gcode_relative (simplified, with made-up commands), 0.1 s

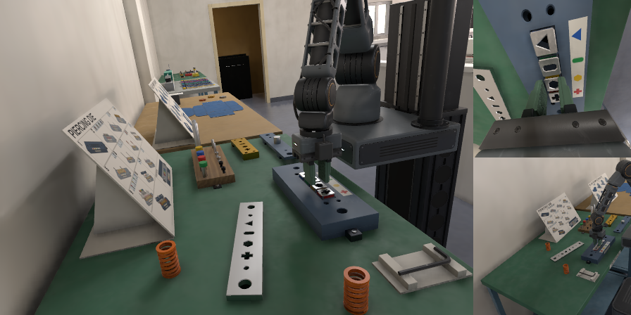R 318 268 68, 0 1 -100, -100 0 0, 23. Base. Camera 592 870 371, -14 -93 -34, -98 19 -11

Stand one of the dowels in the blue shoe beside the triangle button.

G91 G1 X7.8 Y-17.1 Z8.1 A0.0 B0.0 C-0.5 S19.9
